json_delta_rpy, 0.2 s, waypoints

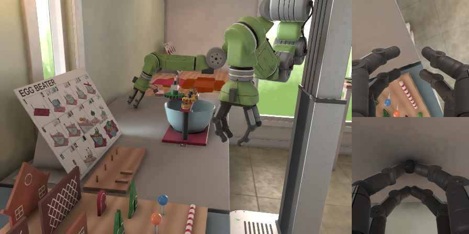R 738 -175 845, 43 1 -90, -1 100 0, 10, tips 18 -14 146, 18 13 146, -18 6 146, -18 -5 146. L 243 555 984, 0 0 -100, -91 41 0, 29, tips 19 22 147, 18 -22 147, -18 -22 147, -18 22 146. Base. Camera 289 1304 1269, 14 -94 -31, -99 -16 3

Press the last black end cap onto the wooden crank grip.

{"right": {"position": {"x": -0.6, "y": 0.1, "z": 16.3}, "grip": 0.00, "thumb": {"thumb_x": 0.0, "thumb_y": 13.1, "thumb_z": -5.8}, "index": {"index_x": 0.0, "index_y": -18.3, "index_z": -7.9}, "middle": {"middle_x": 0.0, "middle_y": -17.6, "middle_z": -9.7}, "ring": {"ring_x": 0.0, "ring_y": 18.1, "ring_z": -9.7}}, "left": {"position": {"x": 0.1, "y": 0.0, "z": 0.0}, "index": {"index_x": 0.0, "index_y": 0.7, "index_z": 0.0}, "middle": {"middle_x": 0.0, "middle_y": 0.8, "middle_z": -0.2}, "ring": {"ring_x": 0.0, "ring_y": -0.3, "ring_z": -0.1}}, "base": {"forward": 0.2, "left": 0.0, "turn_left": 0.0}}
